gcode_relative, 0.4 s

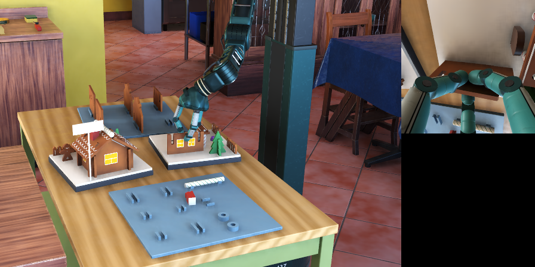R 492 397 82, 27 4 -96, -79 57 -20, 8, tips 0 -9 153, 8 5 152, -16 9 153. Base. Camera 1156 2061 783, -37 -86 -36, -92 39 2

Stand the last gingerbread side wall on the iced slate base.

G91 G1 X0.0 Y0.0 Z0.0 A0.0 B0.0 C0.0 S27.2
M100 (thumb) 0.0 -11.8 0.1
M100 (index) 7.6 4.9 0.1
M100 (middle) -4.7 2.6 0.0
